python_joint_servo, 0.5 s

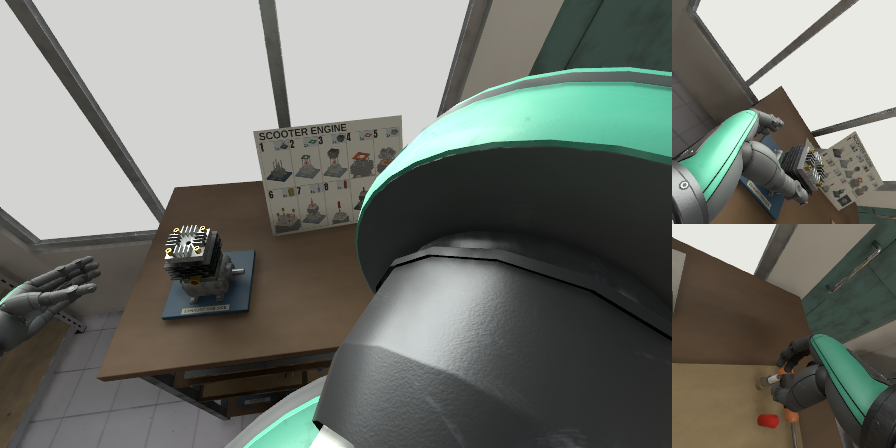R joints -46 17 66 96 33 -53 26, 24 -720 89, 1 -1 -100, 22 -98 1, 27, tips 15 26 124, 24 68 125, 6 68 125, -10 40 66, -22 39 60. L joints 33 12 -25 64 90 -53 28, 563 -23 216, -23 -97 -12, -92 17 35, 96, tips 15 12 123, 21 -106 124, 4 -106 125, -13 -107 122, -28 -104 102. Torso joints 446. Base. Head -54 48. Camera 47 -64 644, 39 -55 -74, -81 -58 0
right.servo_j([-0.806, 0.302, 1.148, 1.675, 0.570, -0.918, 0.456])
right.gripper.move(0.027)
right.move_thumb(0.015, 0.026, 0.124)
right.move_index(0.024, 0.068, 0.125)
right.move_middle(0.006, 0.068, 0.125)
right.move_ring(-0.010, 0.040, 0.066)
right.move_little(-0.022, 0.039, 0.060)
left.servo_j([0.572, 0.207, -0.436, 1.120, 1.563, -0.928, 0.488])
left.gripper.move(0.096)
left.move_thumb(0.015, 0.012, 0.123)
left.move_index(0.021, -0.106, 0.124)
left.move_middle(0.004, -0.106, 0.125)
left.move_ring(-0.013, -0.107, 0.122)
left.move_little(-0.028, -0.104, 0.102)
torso.move(0.446)
base.move(0.000, 0.000, 0.000)
head.move(-0.948, 0.830)

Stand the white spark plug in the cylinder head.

right.servo_j([-0.787, 0.298, 1.127, 1.642, 0.553, -0.887, 0.452])
right.gripper.move(0.028)
right.move_thumb(0.015, 0.025, 0.124)
right.move_index(0.024, 0.069, 0.125)
